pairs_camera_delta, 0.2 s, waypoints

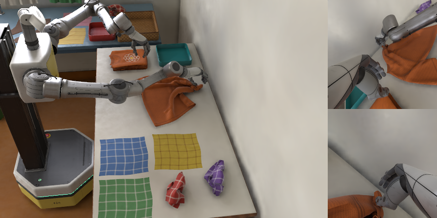R 212 -164 2012, 37 59 72, 88 -47 -6, 32, tips 15 26 134, 25 75 135, 7 75 135, -11 76 131. L -145 -335 2051, -2 74 68, -98 -16 14, 33, tips 15 -26 134, 25 -75 136, 7 -75 135, -11 -75 131. Base. Camera 1288, 2 -74 -68

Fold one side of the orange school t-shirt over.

R: position x=-4 y=-9 z=-13 rotation rx=-0.7 ry=-0.6 rz=+0.6 grip=+2 thumb thumb_x=+0 thumb_y=-1 thumb_z=+0 index index_x=+0 index_y=+1 index_z=+0 middle middle_x=+0 middle_y=+1 middle_z=+0 ring ring_x=+0 ring_y=+1 ring_z=+0 | L: position x=-3 y=+4 z=-4 rotation rx=-0.1 ry=-0.6 rz=-0.5 grip=+2 thumb thumb_x=+0 thumb_y=+0 thumb_z=+0 index index_x=+0 index_y=-1 index_z=+0 middle middle_x=+0 middle_y=-1 middle_z=+0 ring ring_x=+0 ring_y=-1 ring_z=+0 | base forward=+0 left=+0 turn_left=+0.0
